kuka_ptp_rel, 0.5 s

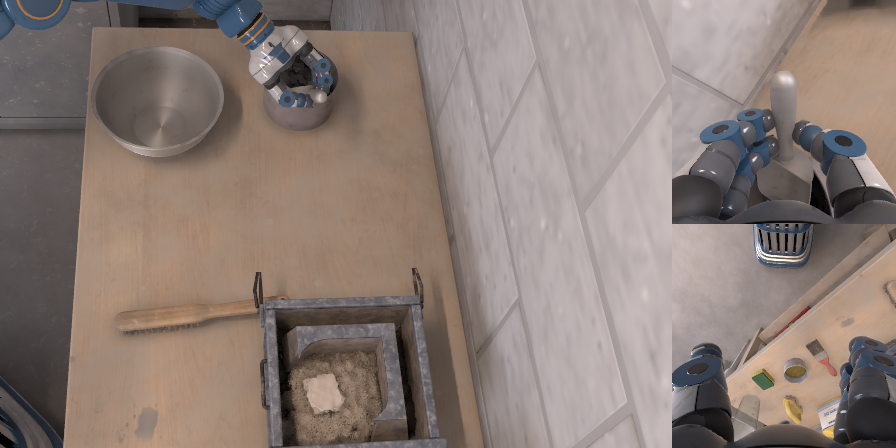R joints -25 35 8 94 -24 64 -45, 447 25 1197, 0 0 -100, 0 100 0, 115, tips 0 -72 116, 15 70 117, -15 70 117. L joints 88 64 29 40 36 47 -40, 333 815 1017, 82 17 -55, -10 -90 -43, 11, tips 0 18 116, 16 -16 117, -15 -15 117. Torso joints 316. Camera 851 60 2134, -25 45 -86, 76 64 12

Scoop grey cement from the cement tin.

L: GRIP(0.0)
